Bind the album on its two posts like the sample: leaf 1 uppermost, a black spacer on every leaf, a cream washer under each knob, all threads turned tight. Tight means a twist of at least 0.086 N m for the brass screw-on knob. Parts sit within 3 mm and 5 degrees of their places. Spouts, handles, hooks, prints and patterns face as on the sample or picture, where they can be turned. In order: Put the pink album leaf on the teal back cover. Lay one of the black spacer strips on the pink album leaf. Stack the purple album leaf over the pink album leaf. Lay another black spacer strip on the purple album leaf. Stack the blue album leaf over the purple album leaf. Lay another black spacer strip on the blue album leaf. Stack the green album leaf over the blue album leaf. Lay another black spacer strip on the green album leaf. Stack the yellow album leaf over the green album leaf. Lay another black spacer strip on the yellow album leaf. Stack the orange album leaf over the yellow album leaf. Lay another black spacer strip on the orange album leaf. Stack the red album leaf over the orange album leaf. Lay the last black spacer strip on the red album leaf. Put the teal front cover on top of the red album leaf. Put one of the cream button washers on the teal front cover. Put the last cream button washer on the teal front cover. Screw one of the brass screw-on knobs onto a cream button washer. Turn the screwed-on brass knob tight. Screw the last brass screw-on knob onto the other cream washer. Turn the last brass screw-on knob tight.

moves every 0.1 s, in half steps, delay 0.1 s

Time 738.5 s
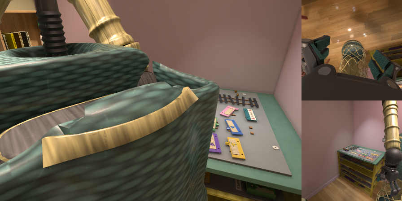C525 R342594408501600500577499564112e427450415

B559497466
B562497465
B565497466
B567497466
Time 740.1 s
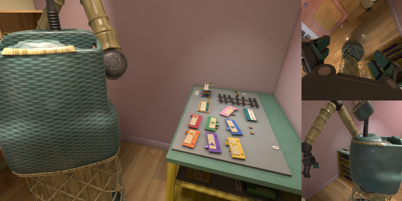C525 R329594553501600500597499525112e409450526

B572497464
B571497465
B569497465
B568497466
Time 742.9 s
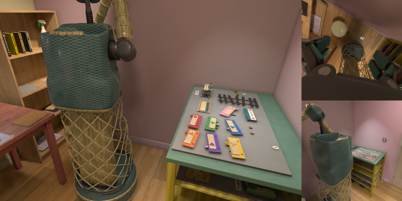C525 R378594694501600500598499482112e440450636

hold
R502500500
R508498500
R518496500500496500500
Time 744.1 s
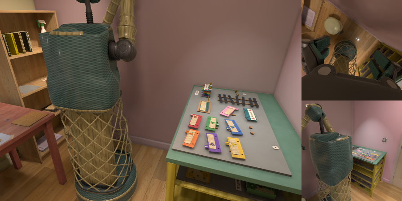C525 R403589692503600502600497497112e459446631

R591496475499484498500e582494475
R590498471499482498500e583498473
R586500468499480498500e584500469
R581502462499480498500e582502467
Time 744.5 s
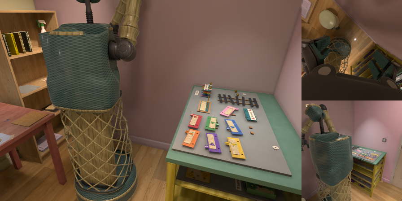C525 R423589687503600501599497510112e477444625

R576506461499480498500e580506468
R570508460498482500500e576508469
R562510460498482501500e572510468
R553510460500482500500e565512469
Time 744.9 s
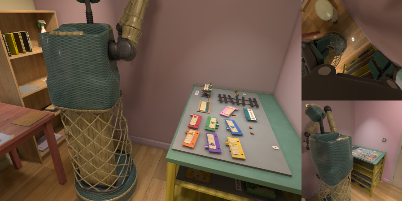C525 R439590678502600501597498524112e496446618

R545510462500484500500
R538510464498486501500
R529510468498486501500
R523510475500490500500e536512486
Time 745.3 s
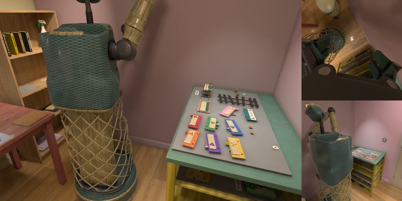C525 R449592670501600500593499536112e509449612

R517506482500492500500e530510489
R510504486
R504502493498498500500
hold
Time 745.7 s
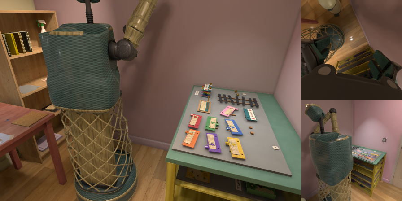C525 R452594666500600500591500541112e515450609

hold
hold
hold
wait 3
R498500500
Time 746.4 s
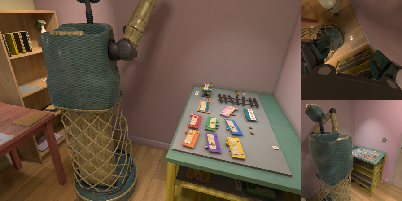C525 R452594666500600500591500541112e516451609

hold
hold
hold
B501500498
B503500493
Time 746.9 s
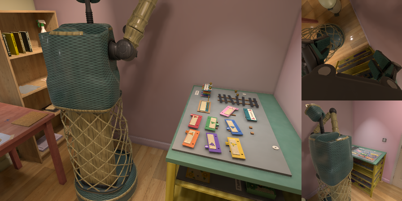C525 R452594666500600500591500541112e515451609

B505500487
R500500502 B507500480
R500500500 B510500473
B512500466
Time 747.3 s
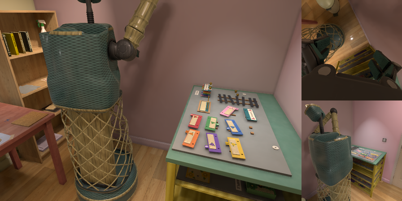C525 R456594666500600500593500538112e517451607

R502500500 B514499460
B516499454
B518499450
B520499445
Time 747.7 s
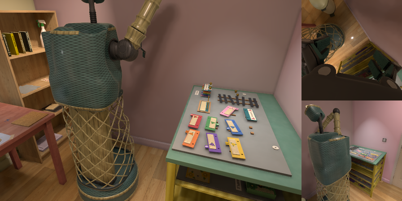C525 R470594664500600500597500526112e524451598

B522499439
B524499434
R500500498 B525498430
B526498426
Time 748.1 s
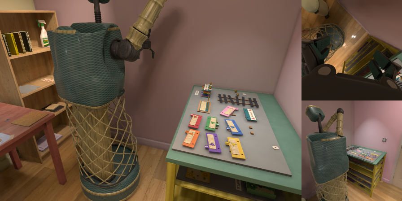C525 R492594658500600500600500506112e531451584

B527498425
B528498422
B529498419
B530498417
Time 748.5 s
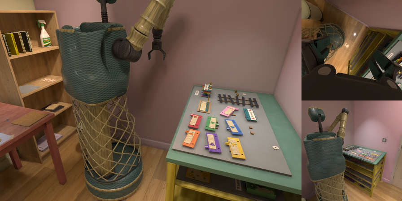C525 R516594645500600500598500482112e536451564

B530497416
B530497415
B530497416
B530497417
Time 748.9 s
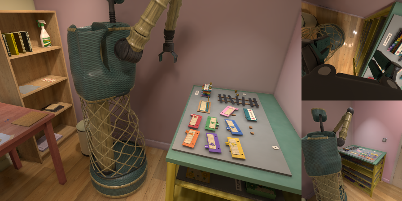C525 R537594625500600500591500458112e536451542

B530497418
B529497420
B528497422
B527498424
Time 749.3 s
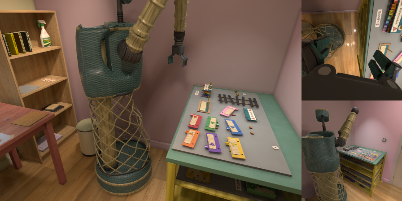C525 R551594604500600500579500439112e531451521

B526498428
B525498430
B524498433
B522498438
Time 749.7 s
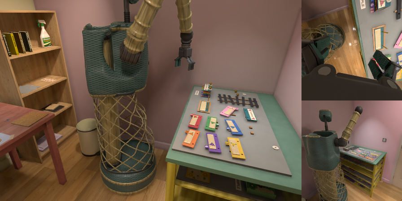C525 R561594577500600500561500421112e522451504

B520498443
B518498448
R500498502 B517498453
B515499459
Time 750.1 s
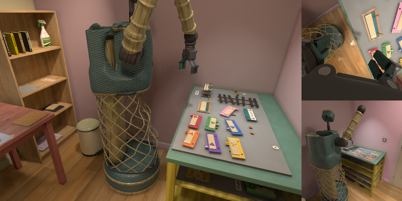C525 R564594558500600500547500412112e512451492

B512499466
B510499471
R499500504 B508499476
B505499483
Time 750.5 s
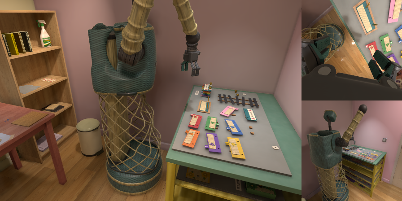C525 R564594548500600500539500408112e505451485

R501500502 B502499490
hold
hold
hold
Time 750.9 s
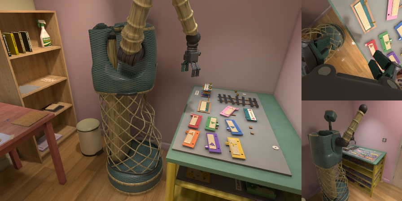C525 R564594545500600500536500407112e504451484

hold
hold
hold
hold
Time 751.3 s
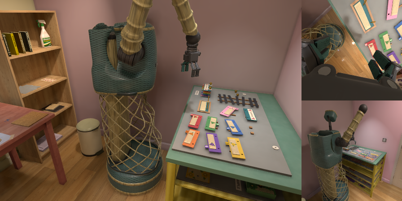C525 R564594545500600500536500407112e503451484

B500500500
R502500500
R503500503500502500500
R505502505500504500500e510506494
R509502506500506500500e515512489
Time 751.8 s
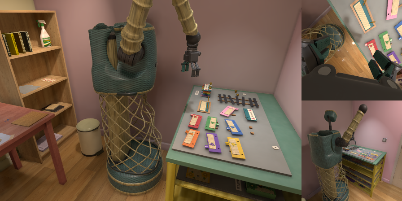C525 R564594545500600500535500406112e504450485

R513504505500508502500e519514488
R515504508500508502500e521516489
R518504511500510500500e524518485
R520504511500512500500e529520482
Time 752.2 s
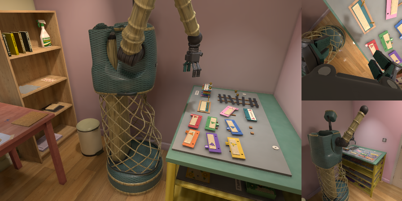C525 R567594546499600500530500405112e507453482

R522506512500514502500e533524482
R525508515500516502500e536530480
R530506514500520500500e536534478
R531506516500522500500e539536475
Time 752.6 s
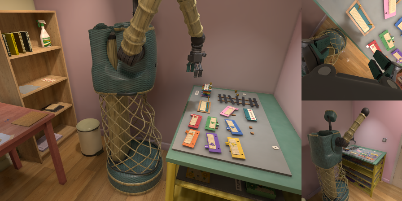C525 R572596549498600499519499402112e515459479

R533506516500522500500e539538475
R535508515502524500500e539542475
R537508515502526499500e540546471
R540508514500528498500e542550471
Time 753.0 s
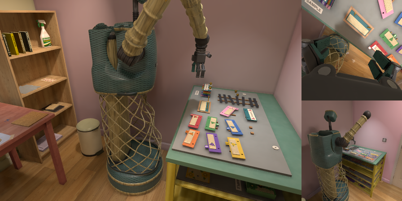C525 R580597552498600500501500400112e523467474

R542508514500530498500e542554471
R542510513502532499500e540558471
R545508511502534499500e538560470
R547508510502536499500e538564470
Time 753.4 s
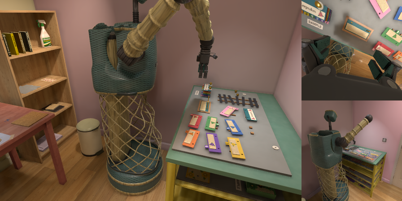C525 R587599555499600501481500402112e532478468

R548510508502536499500e536566472
R549510504502538499500e534568471
R548510499500540498500e530570470
R548510496500542498500e528570472
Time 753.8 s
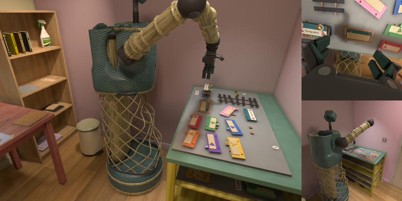C525 R599601556500600502451502413112e540492462

R549512494502544499500e525572473
R548512489502546499500e521572472
R545514484502546499500e517572473
R544516482502546499500e513570474
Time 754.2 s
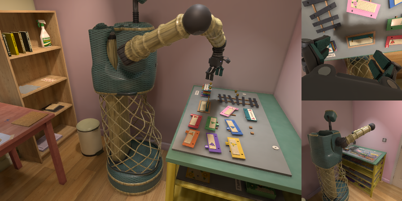C525 R610604555501600503425503434112e546508456

R545516478502546499500e512568478
R543518476500544498500e510570478
R540518471500544500500e505564479
R537520468500544500500e503564480
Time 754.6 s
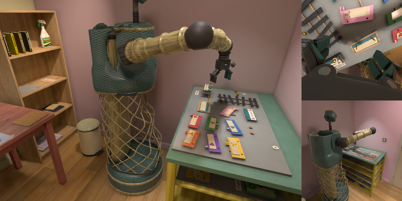C525 R619608550503600503407504464112e549523451

R533520467500544500500e500560482
R529520466500542502500e500560484
R527520466500540502500e496556483
R525522465500538502500e497550487
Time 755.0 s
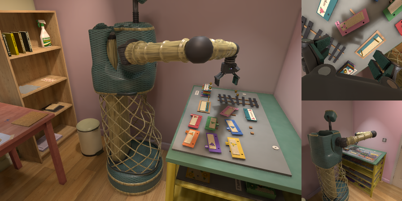C525 R625611543503600503400503492112e550536447

R521522464500536502500e497548489
R519520466498534501500e495544488
R516520467498532501500e494538490
R514518470498528500500e492534490
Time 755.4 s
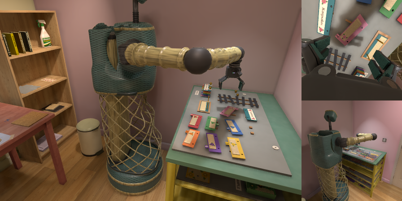C525 R631616534501600501403501523112e549547445

R511516474500526502500e494530492
R508514475500522502500e495524495
R507512479498518501500e495522495
R506508483498514500500e495522495
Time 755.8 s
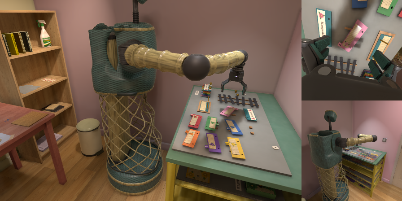C525 R633620528500600501408500540112e547554443

R503508488500510500500e497514497
R502506492500508500500e500508500
hold
hold
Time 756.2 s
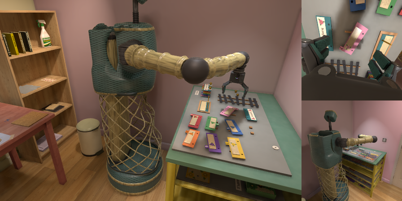C525 R634621526500600500412500547112e547557442

hold
hold
R500510500500500500460
R500522500500500500460
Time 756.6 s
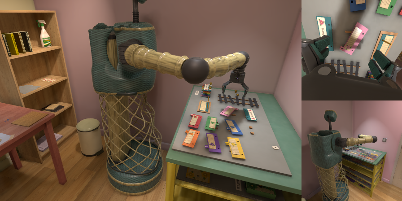C525 R634622526500600500412500547112e547557442

R500542500498502500460e502520500
R500558500498504500460e503528503
R500568500500502500469e500532500
R500566500500502500500e501532502
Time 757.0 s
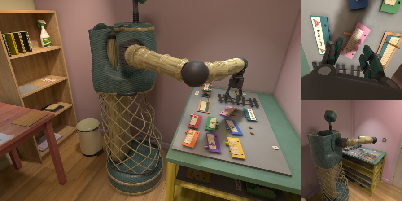C525 R634632526500600499413500549049e547561442

R498550500
R500530502
R500514502
hold
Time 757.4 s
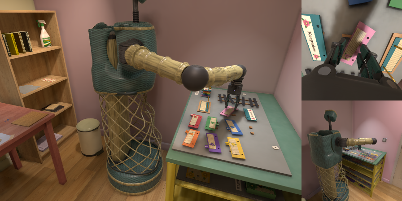C525 R634642526500600500413500549043e547566443

hold
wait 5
R500502502
R499506504
R499508504
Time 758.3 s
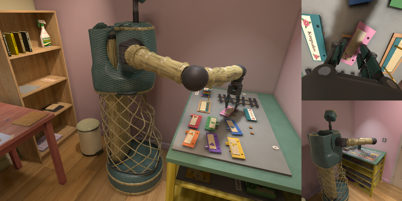C525 R634642526500600500413500549043e547566443

R499508504500502500500
R497510503500504500500
R498510501500504500500
R500510502500504500500
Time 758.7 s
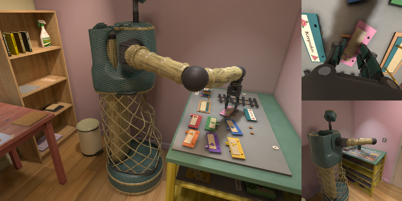C525 R634644526500600499414500550043e548567443

R500510502500504500500
R500512502500504500500
R500510502
R500510500500502500500
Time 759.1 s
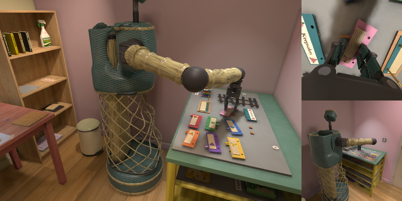C525 R634646526500600499415500552043e548567443

R500510500e498514500
R500510500e500510500
R500510500e500506500
R500508502
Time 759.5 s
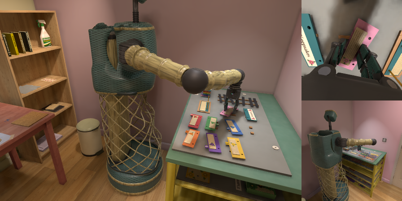C525 R633649526500600500416500554043e548569444

R500510502
R500498502
hold
hold
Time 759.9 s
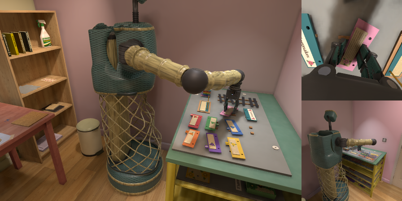C525 R633649526500600500416500554043e548569444

R500500500
hold
hold
hold
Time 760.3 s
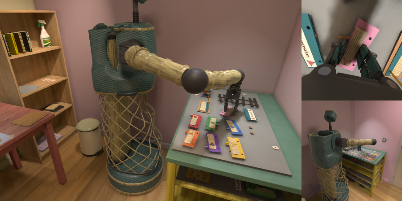C525 R634649526500600500416500554043e548569444

hold
hold
hold
R500500502500500500479
hold
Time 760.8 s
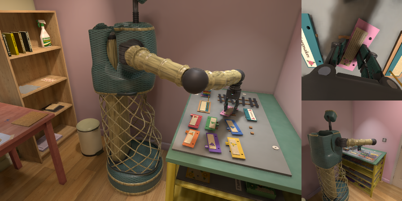C525 R634649526500600500416500554043e548569444

hold
hold
hold
hold
R500486500
